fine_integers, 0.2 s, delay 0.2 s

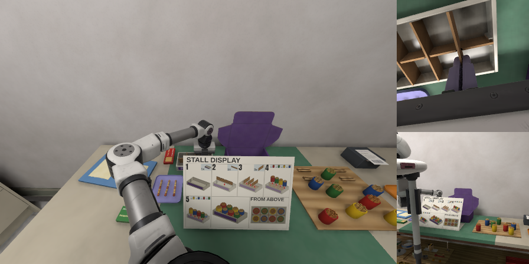R 784 -31 901, -1 0 -100, 2 -100 0, 2. Base. Camera 258 0 1482, 81 0 -58, 0 -100 0
78442,-3079,90135,31404,312,-80,230,0,0,0

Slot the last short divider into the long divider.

78421,-3094,89190,31404,319,-59,30,4,-20,-1
